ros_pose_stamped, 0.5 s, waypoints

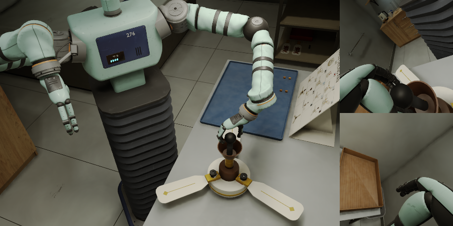R 470 -239 1411, 0 0 -100, 100 0 0, 81, tips 13 -10 103, 18 89 104, 3 90 105. L 447 243 1075, -1 1 -100, 16 99 0, 49, tips 13 -8 104, 18 -70 105, 4 -70 105. Base. Camera 1129 -182 1938, -71 22 -67, 38 92 -10
right_pose: {position: {x: 0.4704, y: -0.2389, z: 1.4108}, orientation: {x: 0.707, y: 0.707, z: 0.001, w: 0.001}}
right_gripper: {position: 0.0806}
right_thumb: {thumb_x: 0.0126, thumb_y: -0.0104, thumb_z: 0.1033}
right_index: {index_x: 0.0178, index_y: 0.0890, index_z: 0.1043}
right_middle: {middle_x: 0.0034, middle_y: 0.0896, middle_z: 0.1053}
left_pose: {position: {x: 0.4469, y: 0.2434, z: 1.0752}, orientation: {x: -0.079, y: -0.997, z: -0.002, w: 0.004}}
left_gripper: {position: 0.0492}
left_thumb: {thumb_x: 0.0125, thumb_y: -0.0080, thumb_z: 0.1042}
left_index: {index_x: 0.0176, index_y: -0.0699, index_z: 0.1052}
left_middle: {middle_x: 0.0037, middle_y: -0.0697, middle_z: 0.1052}
base: {forward: 0.0000, left: 0.0000, turn_left: 0.000}

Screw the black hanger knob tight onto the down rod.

right_pose: {position: {x: 0.4704, y: -0.2391, z: 1.4105}, orientation: {x: 0.707, y: 0.707, z: 0.001, w: 0.001}}
left_pose: {position: {x: 0.4463, y: 0.2430, z: 1.0753}, orientation: {x: 0.103, y: -0.995, z: -0.001, w: 0.001}}
left_gripper: {position: 0.0207}
left_thumb: {thumb_x: 0.0147, thumb_y: -0.0355, thumb_z: 0.0993}
left_index: {index_x: 0.0168, index_y: -0.0517, index_z: 0.1029}
left_middle: {middle_x: 0.0037, middle_y: -0.0595, middle_z: 0.1037}
base: {forward: -0.0001, left: 0.0001, turn_left: 0.000}
